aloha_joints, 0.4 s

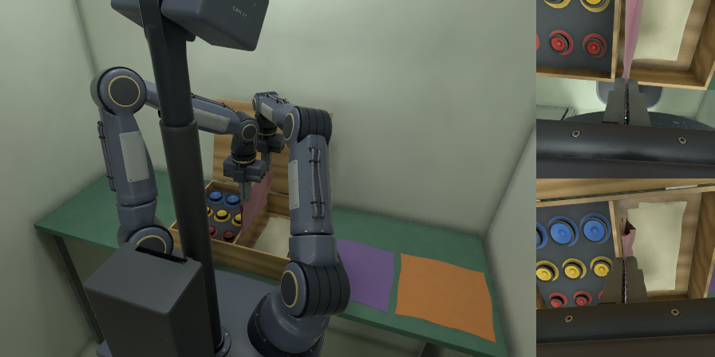R joints -36 56 -4 55 -14 80 37, 536 71 244, 0 0 -100, 1 -100 0, 2. L joints -38 18 -6 111 -17 63 41, 354 71 244, 0 0 -100, 1 -100 0, 2. Torso joints 512. Base. Camera -418 -274 846, 79 28 -54, 33 -94 0
[-0.656, 0.308, -0.110, 1.938, -0.299, 1.103, 0.717, 0.02, -0.622, 0.978, -0.065, 0.957, -0.240, 1.405, 0.638, 0.02, 0.512, 0.000, 0.000, 0.000]

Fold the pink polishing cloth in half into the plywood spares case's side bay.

[-0.656, 0.308, -0.110, 1.938, -0.299, 1.104, 0.718, 0.02, -0.622, 0.977, -0.065, 0.958, -0.240, 1.404, 0.638, 0.02, 0.512, 0.000, -0.009, 0.002]
